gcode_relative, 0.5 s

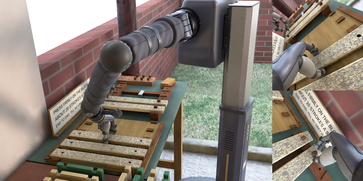R 528 105 75, 0 0 -100, 71 71 0, 21, tips 15 28 124, 24 63 125, 6 66 125, -10 42 58, -22 41 52. L 303 382 15, 0 0 -100, -28 96 0, 51, tips 15 -13 125, 24 -80 125, 6 -80 126, -10 -41 65, -22 -39 60. Base. Camera -424 1211 691, 52 -76 -39, -83 -55 -5

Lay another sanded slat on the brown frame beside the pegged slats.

T1 G91 G1 X14.0 Y13.4 Z8.7 A0.0 B0.0 C0.0 S22.6
T1 M100 (ring) 0.1 -0.8 5.0
T1 M100 (little) 0.2 -0.9 3.9
T2 G91 G1 X0.0 Y0.0 Z0.0 A0.0 B0.0 C0.0 S31.5
T2 M100 (thumb) 1.0 -13.3 -1.9
T2 M100 (index) -0.4 6.6 -0.8
T2 M100 (middle) 0.0 6.7 -1.7
T2 M100 (ring) 0.0 0.1 -1.5
T2 M100 (little) 0.1 -0.1 -1.0
